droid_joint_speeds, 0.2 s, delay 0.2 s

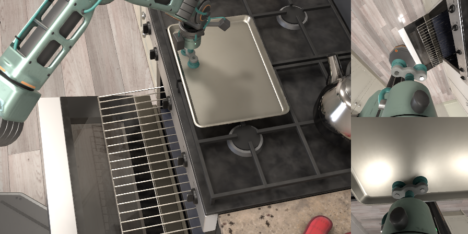R joints 124 8 -23 81 -19 -43 32, 608 -421 960, 0 0 -100, -62 -78 0, 0. L joints 147 -5 52 88 46 -58 6, 489 -18 1180, 0 0 -100, 0 -100 0, 40. Torso joints 691. Camera -320 -877 2116, 52 27 -81, 50 -87 2

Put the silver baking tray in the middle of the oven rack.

[0.09, -0.12, -0.10, 0.15, -0.15, 0.03, 0.10, 1.00, -0.01, -0.02, -0.01, -0.03, 0.00, -0.01, 0.00, 0.00, 0.001]
